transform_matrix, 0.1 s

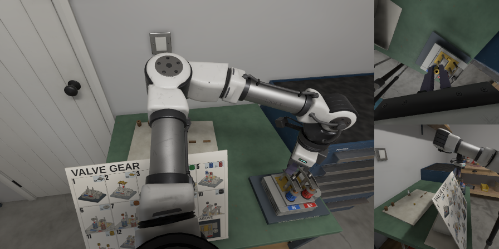R 503 -364 181, 1 0 -100, 72 -70 0, 13. Base. Camera 251 -11 658, 71 -10 -70, -13 -99 0
matrix: 0.695 0.719 0.009 0.503 0.719 -0.695 0.002 -0.364 0.008 0.005 -1.000 0.181; gripper: 0.013
base: 0.000 0.000 0.000

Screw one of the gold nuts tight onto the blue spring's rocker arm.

matrix: 0.686 0.728 0.007 0.490 0.728 -0.686 -0.004 -0.380 0.002 0.008 -1.000 0.179; gripper: 0.010
